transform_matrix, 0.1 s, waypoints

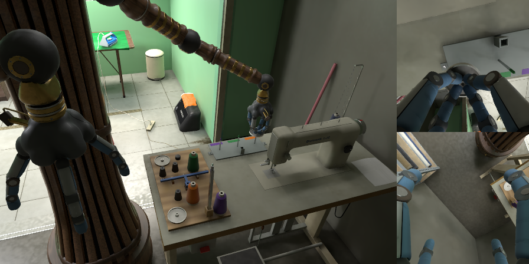R 678 -2 553, 0 0 -100, 0 100 0, 195, tips 0 -110 179, 109 0 179, 0 109 179, -109 0 179. L 197 905 105, 1 1 -100, 42 -91 0, 9, tips 0 15 178, 15 0 179, 0 -14 179, -14 0 178. Base. Camera 1165 37 1010, -71 37 -60, 45 89 3
right matrix: -1.000 0.000 -0.002 0.678 0.000 1.000 -0.002 -0.002 0.002 -0.002 -1.000 0.553; gripper: 0.195; thumb: 0.000 -0.110 0.179; index: 0.109 0.000 0.179; middle: 0.000 0.109 0.179; ring: -0.109 0.000 0.179
left matrix: 0.909 0.416 0.008 0.197 0.416 -0.909 0.005 0.905 0.009 -0.001 -1.000 0.105; gripper: 0.009; thumb: 0.000 0.015 0.178; index: 0.015 0.000 0.179; middle: 0.000 -0.014 0.179; ring: -0.014 0.000 0.178
base: 0.000 0.000 0.000

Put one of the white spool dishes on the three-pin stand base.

right matrix: -1.000 0.000 -0.001 0.678 0.000 1.000 -0.001 -0.002 0.001 -0.001 -1.000 0.553
left matrix: 0.914 0.407 -0.001 0.197 0.407 -0.914 0.001 0.905 0.000 -0.002 -1.000 0.051; gripper: 0.000; thumb: 0.000 0.005 0.173; index: 0.000 0.002 0.170; middle: 0.002 0.000 0.170; ring: 0.000 -0.001 0.171
base: 0.000 0.000 -0.001
